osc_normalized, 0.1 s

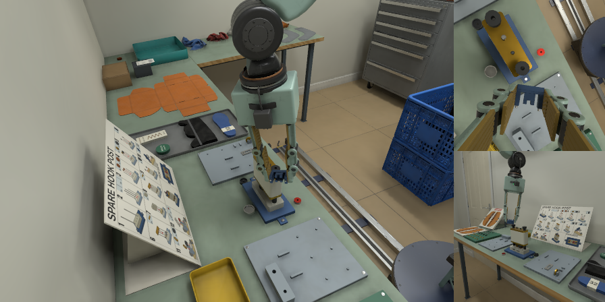R 738 -251 190, -14 5 -99, -78 61 14, 43. Base. Camera 998 182 647, -23 -76 -61, -93 35 -8

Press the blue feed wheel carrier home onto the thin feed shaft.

[-0.008, -0.045, 0.036, 0.162, -0.031, 0.067, 0.62, 0.000, 0.000, 0.000]
